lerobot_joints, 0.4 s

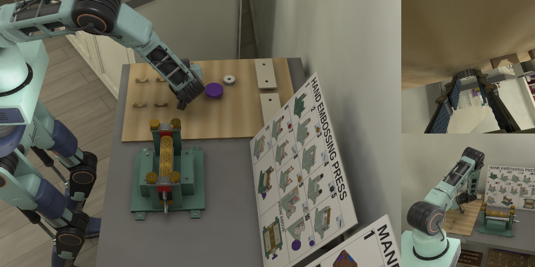R joints 20 63 19 95 50 57 33, 498 194 33, -12 86 -50, -99 -14 0, 34. Torso joints 420. Base. Camera 575 -966 1046, -1 65 -76, 100 -2 -3
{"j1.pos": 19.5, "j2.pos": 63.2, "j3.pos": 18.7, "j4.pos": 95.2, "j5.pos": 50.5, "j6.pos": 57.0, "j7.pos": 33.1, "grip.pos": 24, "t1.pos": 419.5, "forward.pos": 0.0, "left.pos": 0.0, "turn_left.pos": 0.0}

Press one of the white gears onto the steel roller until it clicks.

{"j1.pos": 20.1, "j2.pos": 59.5, "j3.pos": 19.3, "j4.pos": 97.1, "j5.pos": 49.7, "j6.pos": 57.2, "j7.pos": 31.5, "grip.pos": 16, "t1.pos": 419.5, "forward.pos": 0.0, "left.pos": 0.2, "turn_left.pos": 0.0}
